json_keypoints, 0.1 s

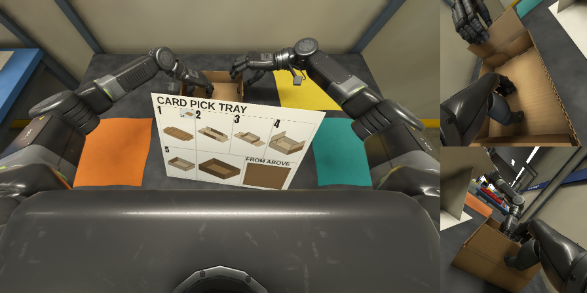R 522 -73 117, 3 57 -82, 3 82 57, 43, tips 15 19 124, 21 77 125, 4 76 125, -13 76 121, -27 79 109. L 528 84 17, 1 0 -100, -23 97 0, 50, tips 15 -14 124, 21 -80 125, 4 -80 125, -12 -80 122, -28 -82 109. Base. Head 0 66. Camera 57 0 574, 39 0 -92, 0 -100 0
{"right": {"points": [518.9, -141.5, 216.0, 521.1, -99.0, 99.5, 522.8, -47.5, 135.1], "thumb": [15.2, 18.9, 124.1], "index": [20.9, 76.6, 125.2], "middle": [4.1, 76.3, 125.3], "ring": [-12.5, 76.5, 121.1], "little": [-27.2, 78.8, 109.2]}, "left": {"points": [526.9, 84.5, 137.4, 519.7, 118.5, 17.2, 535.7, 49.9, 17.5], "thumb": [15.2, -14.2, 124.3], "index": [21.0, -79.6, 125.5], "middle": [4.0, -79.7, 125.3], "ring": [-12.1, -80.2, 121.9], "little": [-27.8, -82.4, 109.3]}, "base": [0.0, 0.0, 0.000], "head": [0.001, 1.152]}

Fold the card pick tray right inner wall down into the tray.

{"right": {"points": [519.8, -129.3, 217.1, 521.0, -85.3, 101.5, 522.9, -35.9, 136.0], "thumb": [15.0, 20.9, 123.4], "index": [20.9, 76.5, 125.1], "middle": [4.1, 76.5, 125.3], "ring": [-12.5, 76.7, 121.2], "little": [-27.3, 79.0, 109.2]}, "left": {"points": [525.8, 84.5, 123.7, 518.1, 118.2, 3.9, 533.4, 52.3, 3.5], "thumb": [14.1, -18.9, 124.2], "index": [20.3, -82.6, 125.9], "middle": [4.4, -81.3, 126.4], "ring": [-12.1, -80.0, 121.9], "little": [-27.3, -82.7, 109.0]}, "base": [0.1, 0.0, 0.000]}
